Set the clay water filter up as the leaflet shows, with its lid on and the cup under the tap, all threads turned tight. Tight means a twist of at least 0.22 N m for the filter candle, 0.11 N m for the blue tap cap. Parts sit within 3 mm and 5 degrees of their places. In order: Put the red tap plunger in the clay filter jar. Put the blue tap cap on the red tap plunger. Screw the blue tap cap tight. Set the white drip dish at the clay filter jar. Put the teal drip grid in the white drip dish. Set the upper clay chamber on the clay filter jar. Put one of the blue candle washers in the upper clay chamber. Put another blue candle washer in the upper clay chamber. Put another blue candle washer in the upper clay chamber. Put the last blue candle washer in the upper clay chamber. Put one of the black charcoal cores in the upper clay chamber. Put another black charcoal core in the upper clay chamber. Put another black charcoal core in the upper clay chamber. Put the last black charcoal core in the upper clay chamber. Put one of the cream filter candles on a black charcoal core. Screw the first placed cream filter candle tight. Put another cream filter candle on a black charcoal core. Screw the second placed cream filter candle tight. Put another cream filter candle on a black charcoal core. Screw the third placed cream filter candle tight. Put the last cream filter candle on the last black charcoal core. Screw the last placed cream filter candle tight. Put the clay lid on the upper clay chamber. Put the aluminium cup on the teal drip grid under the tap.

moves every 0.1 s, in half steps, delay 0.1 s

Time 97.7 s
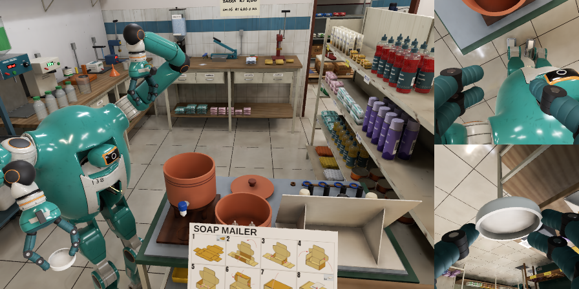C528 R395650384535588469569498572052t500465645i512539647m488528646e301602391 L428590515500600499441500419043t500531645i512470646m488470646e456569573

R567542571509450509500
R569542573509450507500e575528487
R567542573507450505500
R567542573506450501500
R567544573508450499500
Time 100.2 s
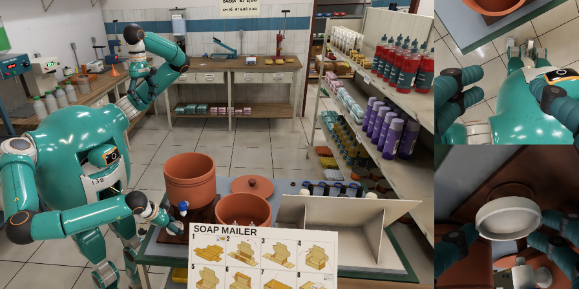C528 R455691451536583543433491574052t500465645i512539647m488528646e363641400 L428590515500600499441500419043t500531645i512470646m488470646e456569573

R524544531e527516527
R521536528
R518524520
R512518515
R507510509
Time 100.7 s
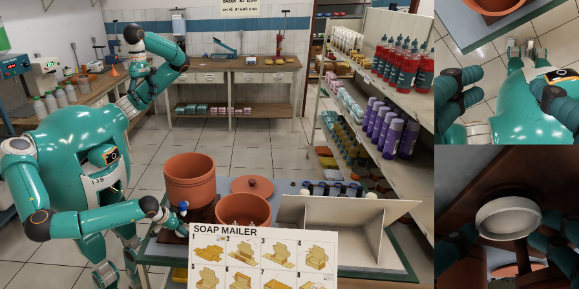C528 R461702459536583543433491574052t500465645i512539647m488528646e370646407 L428590515500600499441499419043t500531645i512470646m488470646e456569573

hold
hold
R502500500
R502500500
hold
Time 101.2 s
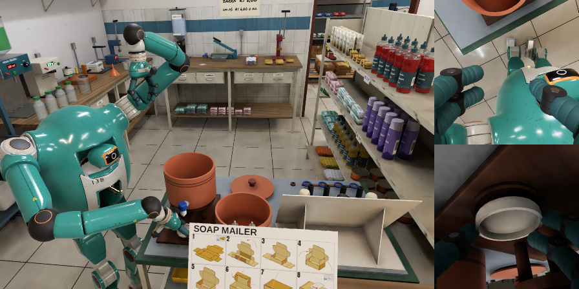C528 R462703460536583543433491574052t500465645i512539647m488528646e371647408 L428590515500600499441500419043t500531645i512470646m488470646e456569573

R500500500
R500504500
R500508500
R500508500
R500508500
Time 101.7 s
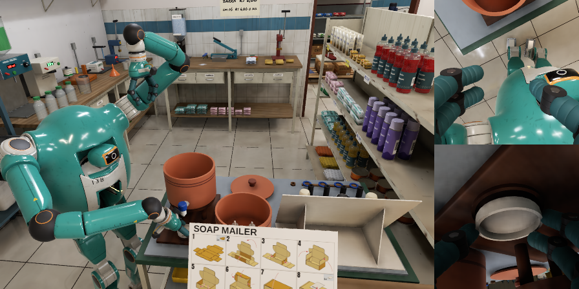C528 R462704460537583543433492574052t500465645i512539647m488528646e371648408 L428590515500600499441499419043t500531645i512470646m488470646e456569573

R498510500
R498510500
R500508500
R500508500
R500500500
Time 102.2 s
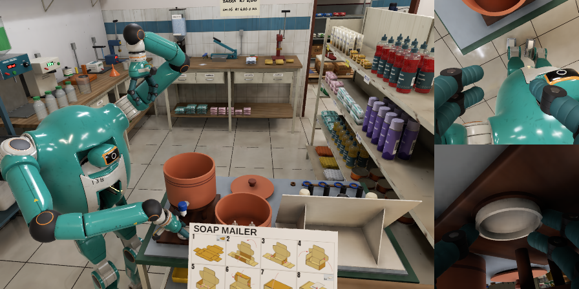C528 R462706460537583543433491574052t500465645i512539647m488528646e371649408 L428590515500600499441499419043t500531645i512470646m488470646e456569573

hold
hold
hold
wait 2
Rt500505499i500491499
Rt500501500i500497500
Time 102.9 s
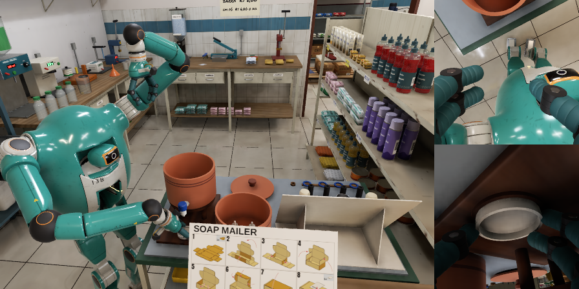C528 R462706460536583543433491574052t500465645i512539647m488528646e371649408 L428590515500600499441499419043t500531645i512470646m488470646e456569573

Rt500499500i500501500m500501500
Rt500498500i500502500m500503500
Rt500497500i500504500m500504500
Rt500495500i500505500m500506500
Rt500492500i500509500m500513501
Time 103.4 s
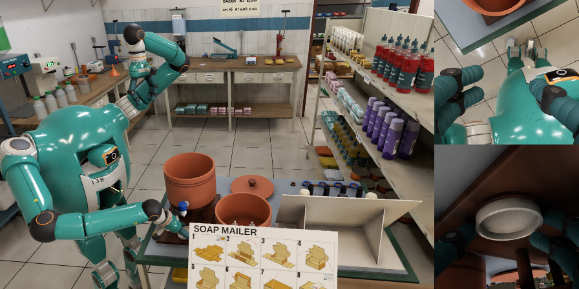C528 R462706460536583543433491574057t500462646i512542647m488530646e371649408 L428590515500600499441499419043t500531645i512470646m488470646e456569573

Ri500506500m500512501
Rt500495500i500501500
Rt500497500i500496500m500505500
Rm500502500
hold
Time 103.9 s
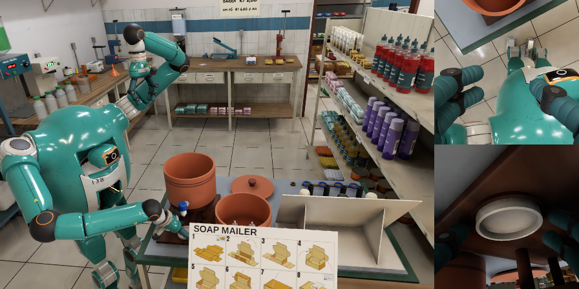C528 R462706460537583543433492574073t500454646i512546647m488543647e371649408 L428590515500600499441499419043t500531645i512470646m488470646e456569573

hold
R496492496 L514510498498492500500t500505500i500495500m500495500e500500514
R491482489 L530520495496484500500t500514500i500486500m500486500e499504528
R481468478t500501500 L549534492494472501500e504514536
R468458465 L569550490492462499500t500510500i500490500m500490500e512528537
R452446451500500502500 L585558488488454501500e515538541
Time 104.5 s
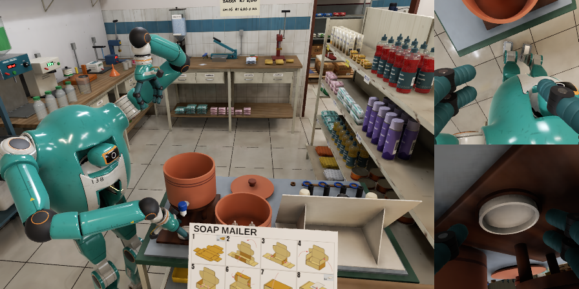C528 R460702457537583542433492574073t500454646i512545647m488543647e368646406 L434594514500600497452497413063t500541646i512461647m488461647e456570578

R439440441498502504500 L591562485486450502500e513540541
R425440442497504506500 L593564485486448502500e510536535
R415442445495506511500 L593564487486448504500
R407446448494508515500 L595566487487448506500
R406446451492508517500 L595564485485448506500
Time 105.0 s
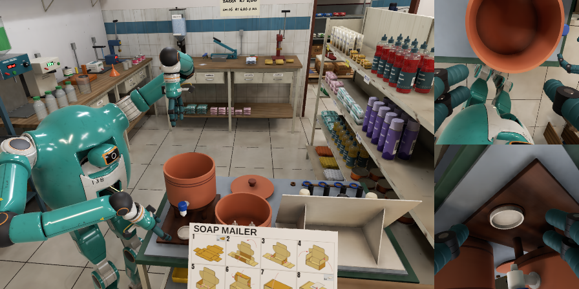C528 R441686442534586539436491577072t500454646i512545647m488543647e351636393 L459612510501599486497486401071t500545646i512457647m488457647e459581588

R404450453492510517500 L595564485485448508500
R404450453492510517500 L595566485485448510500
R402448453490510515500e422438487 L595566485485448510500
R402448453490510515500 L595564485485450512500
R402448451490510517500 L595568485485450512500
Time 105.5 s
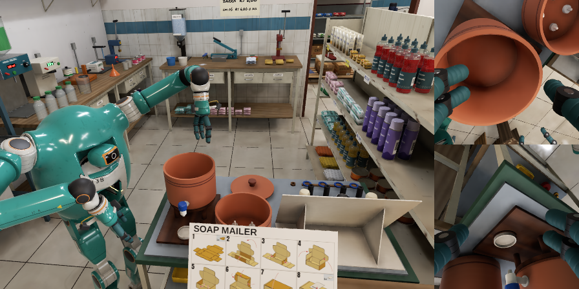C528 R415672428525593528446490583072t500454646i512545647m488543647e329621386 L486630506503596474546475415071t500545646i512456647m488456647e462590591

R404450453492510517500 L591570483485450514500
R404450453490512515500 L585574484486450516500
R404448451489512513500 L579582487484450516500
R404448453489510513500 L571590488484450516500
R404448453490510515500 L565596488484450518500
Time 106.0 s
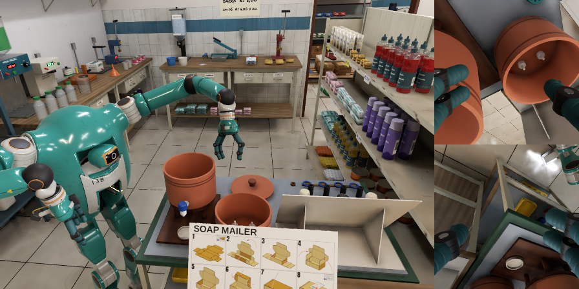C528 R387658415515598516457492590072t500454646i512545647m488543647e305606389 L511651503505593463583476450071t500545646i512456647m488456647e467599586

R404450453490512515500 L559598489484452520500
R406450453489512513500 L559598489482454522500
R410452454489510511500 L559602489482452522500
R421460461489510511500 L557600489484454522500e513560458
R442470470491508509500 L555594490484458522500e511562452
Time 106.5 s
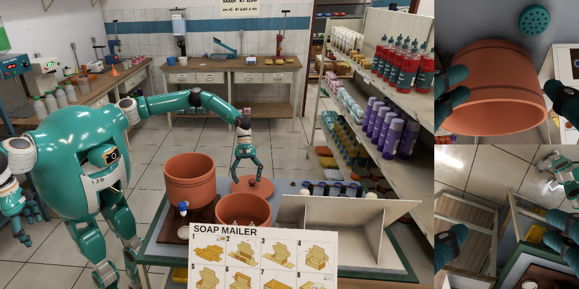C528 R361645401505600505467497594072t500454646i512545647m488543647e283595400 L528678500507587452599490496071t500545646i512456647m488456647e472614579

R463480480495504505500 L549582490486462520500
R483492490498502502500 L535562492490472515500
L523538493493482509500
L510518497496492504500
hold
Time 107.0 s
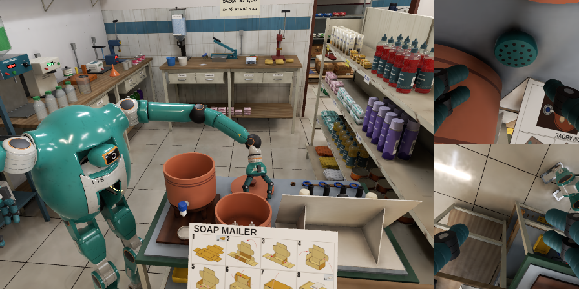C528 R352640397501600500471500596072t500454646i512545647m488543647e277591406 L539698498508583445596508526071t500545646i512456647m488456647e473629568

hold
L504508498
L507520493
L509532487
L512538482
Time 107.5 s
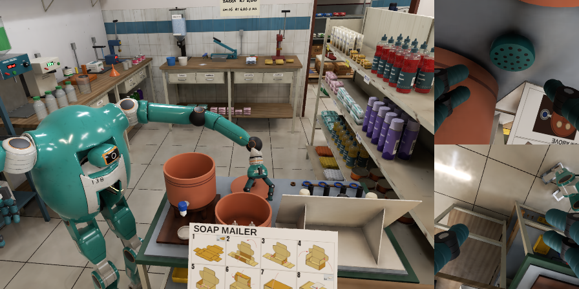C528 R352640397501600500471500596072t500454646i512545647m488543647e277591406 L540700498508583444596509527071t500545646i512456647m488456647e473631565

L510538481502500498500
L508532483
L507522489
L503514494
hold
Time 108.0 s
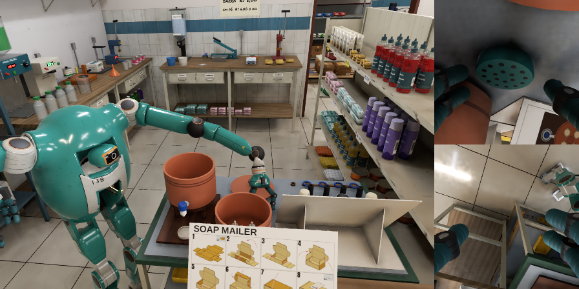C528 R352640397501600500471500596072t500454646i512545647m488543647e277591406 L543709493508583445596508527071t500545646i512456647m488456647e471640551

hold
L500500500
hold
hold
Lt500496500i500504500m500504500
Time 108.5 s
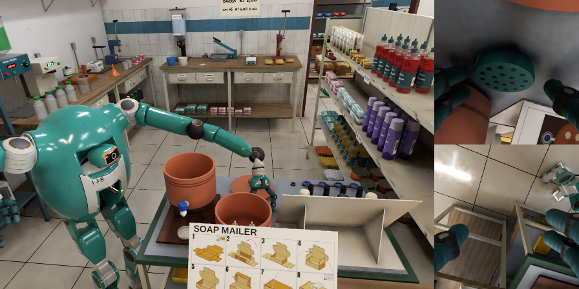C528 R352640397501600500471500596072t500454646i512545647m488543647e277591406 L543710493509583445596508527071t500545646i512456647m488456647e470640550

Lt500488500i500512500m500512500
Lt500488500i500512500m500512500
Lt500488500i500512500m500512500
Lt500497500i500503500m500502500
Lt500495499i500504499m500503499
Lt500492498i500507499m500504499
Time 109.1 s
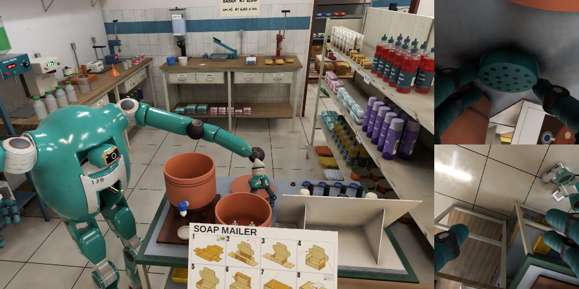C528 R352640397501600500471500596072t500454646i512545647m488543647e277591406 L543710493509583445596508527048t500534646i512467647m488469647e470640550

hold
Lt500491498i500510498m500505499
hold
Li500511498
L500498500m500502500
L498490500
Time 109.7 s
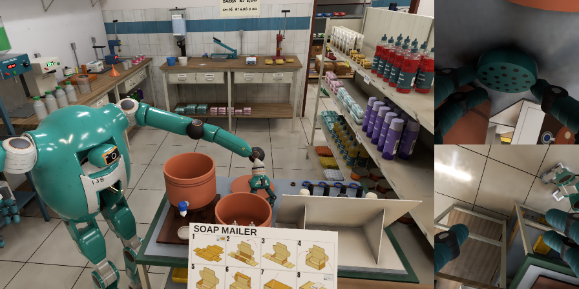C528 R352640397501600500471500596072t500454646i512545647m488543647e277591406 L543710493509583445596508527044t500532645i512466647m488474645e470640550

L496476502500502498500
L487460508503510492500
L474448515509518487500
L459436525512528481500
L447432530515538476500
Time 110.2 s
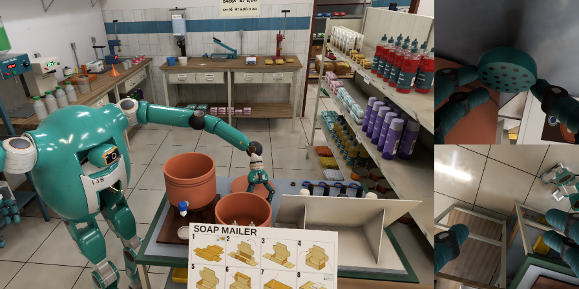C528 R352640397501600500471500596072t500454646i512545647m488543647e277591406 L541703494509584446598503522043t500532645i512466647m488476645e473631563

L440430535517544474500
L438432535519546474500
L440432537519546474500
L442430539519548474500
L444430539521548475500
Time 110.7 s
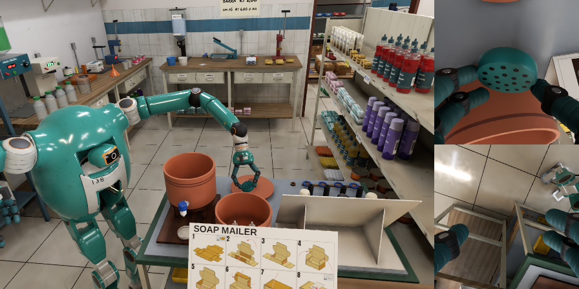C528 R352640397501600500471500596072t500454646i512545647m488543647e277591406 L525683504513589457595476479043t500532645i512466647m488476645e470612584

L442430537522548477500
L442434535522546479500
L441434533522548481500
L439432533524550481500
L439432531524548483500
